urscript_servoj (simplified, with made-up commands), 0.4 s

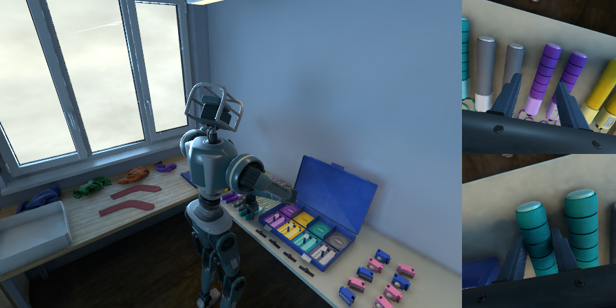R joints 52 12 -107 92 49 -70 94, 294 3 12, 1 0 -100, 2 100 0, 33. L joints 78 50 -124 123 57 -61 84, 296 204 106, -1 0 -100, 0 100 0, 46. Torso joints 501. Base. Camera -556 -872 1064, 56 70 -44, 78 -63 -1
right: servoj([0.9160, 0.2128, -1.8736, 1.6003, 0.8632, -1.2180, 1.6407])
right: rq_move(179)
left: servoj([1.3615, 0.8701, -2.1558, 2.1425, 0.9985, -1.0603, 1.4682])
left: rq_move(149)
set_torso([0.501])
set_base([0.000, 0.000, 0.0000])

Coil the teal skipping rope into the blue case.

right: rq_move(255)
set_base([0.000, 0.000, -0.0001])
